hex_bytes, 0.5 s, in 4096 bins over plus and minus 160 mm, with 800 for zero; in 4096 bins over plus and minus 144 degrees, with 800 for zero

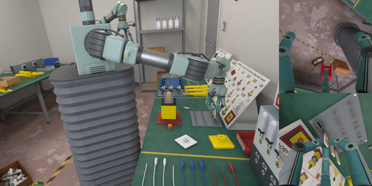R 384 455 832, 0 100 0, -34 0 94, 17, tips 0 -16 147, 14 8 147, -14 8 147. L -126 100 1397, 0 100 0, 76 0 -65, 142, tips 0 82 147, 71 -41 147, -71 -41 147. Base. Camera 532, -3 37 93, 100 8 0

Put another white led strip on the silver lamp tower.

801802808800800800F4D8008478007CC7DE80082D7E5800800800800800800800000800800800800800800800800800800800800
